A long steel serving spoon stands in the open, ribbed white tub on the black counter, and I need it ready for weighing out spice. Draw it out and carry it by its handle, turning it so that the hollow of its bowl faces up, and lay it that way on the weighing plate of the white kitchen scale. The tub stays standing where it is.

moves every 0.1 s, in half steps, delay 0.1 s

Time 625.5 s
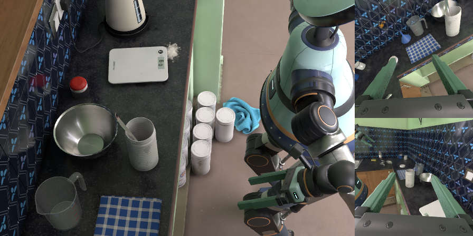C556 R518780593455507411411505545080e597820627 L533783389418557512537535586080e617812380

hold
L495500504496502500500
L489502514491506500495
L476504529479514498500
L463506543465524496494
L450508560456532496500
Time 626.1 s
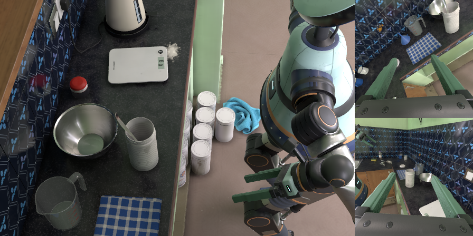C556 R518780593455507411411505545080e597820627 L529784394420559511543544579071e615811379

L442514570449538495495
L439518578445544494500
L439518578445544494494
L441520577447546494500
L441522577448548493495
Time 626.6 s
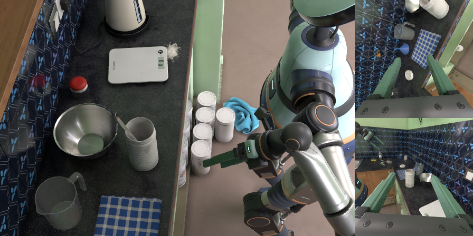C556 R518780593455507411411505545080e597820627 L514788413427568509567568528058e597798371

L441524577449550495500
L441526577451550494494
L441528577451550494500
L442528575453550493500e381470534
L442530575455554492500e392474543
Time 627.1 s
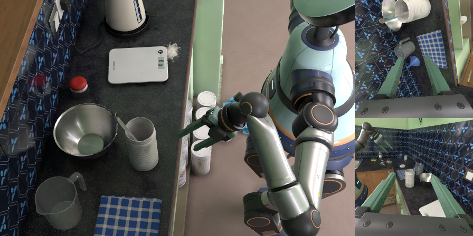C556 R518780593455507411411505545080e597820627 L497796437437577507568560457047e558785374

L442530575455554492500e398476551
L441536573456556491500
L440536571459556492500
L438540568459558492500
L437542564461560491500
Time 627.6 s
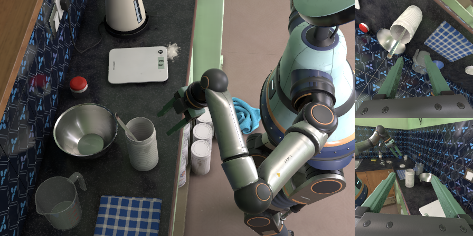C556 R518780593455507411411505545080e597820627 L482804455446584505539531414047e537781386

L441542553465556492500
L444542541471550494500
L457534526479536497500
L473522512486524498500
L484512503493514499500
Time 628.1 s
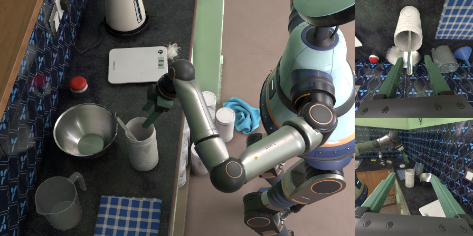C556 R518780593455507411411505545080e597820627 L469815467454589503499503400047e524782401

hold
hold
hold
hold
L501500502500500500497
L499502512
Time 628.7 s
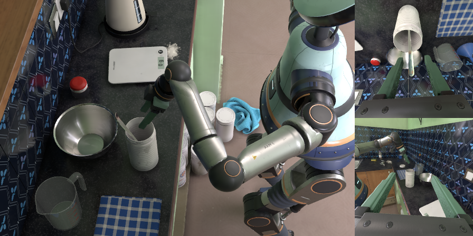C556 R518780593455507411411505545080e597820627 L467816467454589503495501400047e523782402

L491504519500500500495
L469512519501500497500
L449520512500500496495
L440524508499500494500
L440524503498500496497
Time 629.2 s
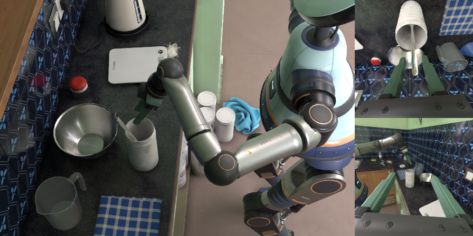C556 R518780593455507411411505545080e597820627 L461818470456590504495501400034e520783407

L446524502
L459522501
L472518502
L482516499
L491510500
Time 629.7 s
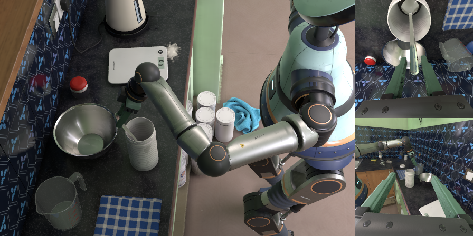C556 R518780593455507411411505545080e597820627 L449824471458591503495501400031e516785414

L496504500500500500497
hold
L501498502500500500470
hold
hold
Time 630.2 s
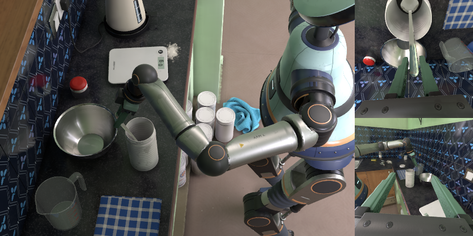C556 R518780593455507411411505545080e597820627 L447826471458591503495501400019e516786414

hold
hold
hold
L500486500
L502468499
L502440499
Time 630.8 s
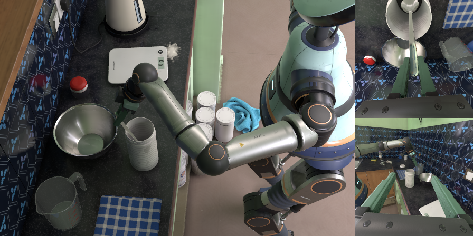C556 R518780593455507411411505545080e597820627 L447822471458590503495501400017e516784415

L503414501
L501388502
L501374502
L503366501
L504368505503498501500
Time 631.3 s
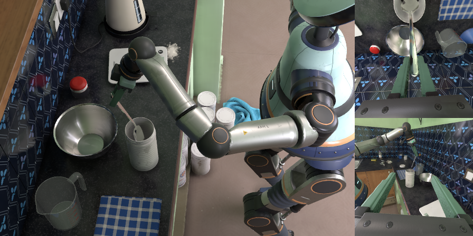C556 R518780593455507411411505545080e597820627 L448797472458591503495501400017e516774420

L512376525507488497500
L518390549512476492500
L526436576518456487500
L532480591524440485500
L531516592525434482500
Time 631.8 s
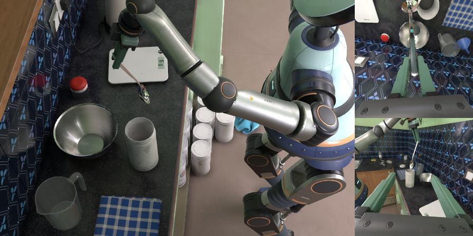C556 R518780593455507411411505545080e597820627 L453771484465593504519511403017e519756441

L530536590525432482500
L530552585522432481500
L529560583521430479500
L526564576520432480500
L527570573516430482500
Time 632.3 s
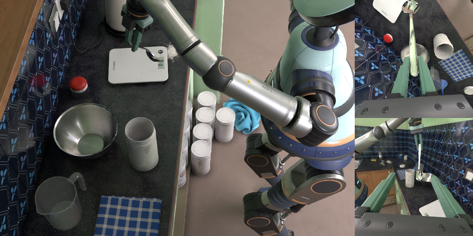C556 R518780593455507411411505545080e597820627 L461783507479598506575520438017e520758460

L524576568513428481500
L522578563513428481500
L521582556511430480500
L518586549509430481500
L515598544507432481500
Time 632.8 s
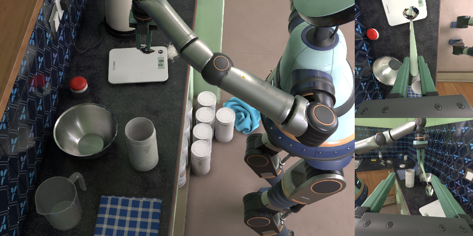C556 R518780593455507411411505545080e597820627 L468804524493600507600507500018e519768472

L511606534506442484500
L506610524507460490500
L500604515513478499500
L495600513525492506500
L490598518536498512500
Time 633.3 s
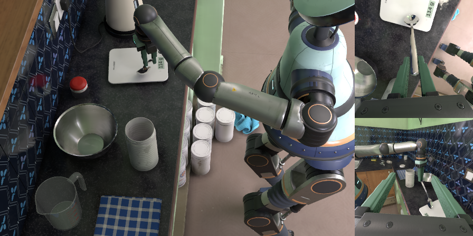C556 R518780593455507411411505545080e597820627 L470832532498599514593497538018e515784470

L489598520542500516500
L489596525548502518500
L490590526548502518500
L490586526548502518500
L491576524543500518500
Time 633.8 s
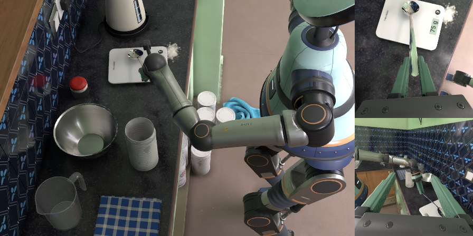C556 R518780593455507411411505545080e597820627 L467860539483581556593495535017e513814443

L491564519538500516500
L492554517532500512500
L493546514526500510500
L495536509519500509500
L495526504512500508500
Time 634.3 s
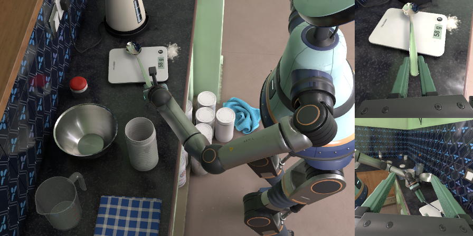C556 R518780593455507411411505545080e597820627 L466873543476561576594494534017e519828439

L497514503506500504500
hold
hold
hold
L500502500
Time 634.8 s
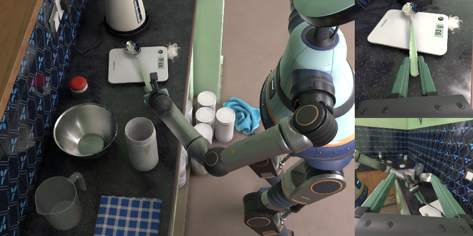C556 R518780593455507411411505545080e597820627 L465875544475557578594495534017e521832439

L503508501
L503512501
L503512501
L500510500
L500512500
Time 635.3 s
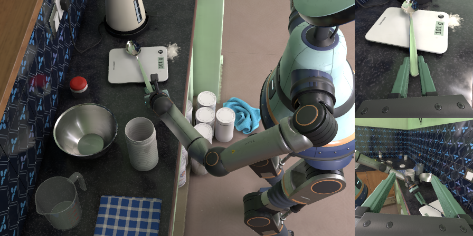C556 R518780593455507411411505545080e597820627 L466877544475557578594495534017e522833439

L500512500
L500500500
hold
hold
hold
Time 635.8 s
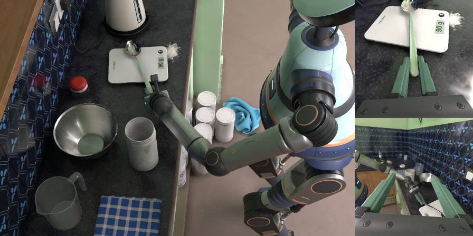C556 R518780593455507411411505545080e597820627 L466878544475557578594495534017e522833440

hold
hold
L500500500500500500510
L500500500500500500508
hold
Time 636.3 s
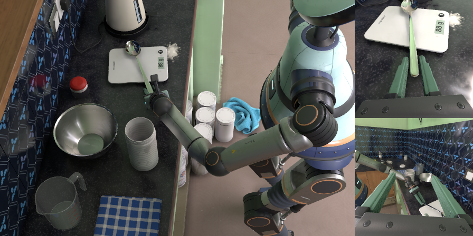C556 R518780593455507411411505545080e597820627 L466878544475557578594495534027e522833440

L502498499
L501492497500500500515
L501478493
L503464488500500500540
L511448482500500500534
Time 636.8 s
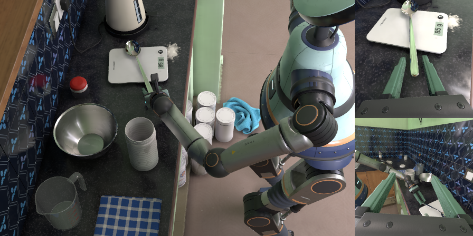C556 R518780593455507411411505545080e597820627 L466875543475557578594495534040e522832438

L521438479500500500535
L527434477
L528440479
L525454482
L518466485
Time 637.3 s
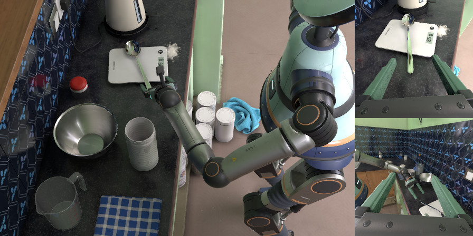C556 R518780593455507411411505545080e597820627 L472859537474557578594495534080e520827427

L512482492
L505494496
hold
L500500500
hold
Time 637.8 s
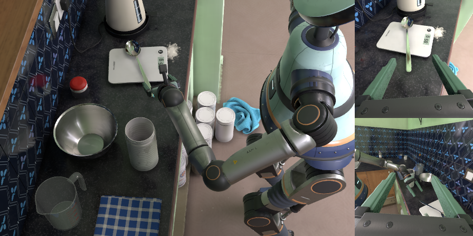C556 R518780593455507411411505545080e597820627 L474856535475557578594495534080e520826424

hold
hold
hold
hold
hold
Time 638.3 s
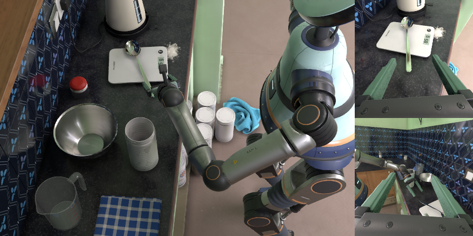C556 R518780593455507411411505545080e597820627 L474856535475557578594495534080e520826424

done
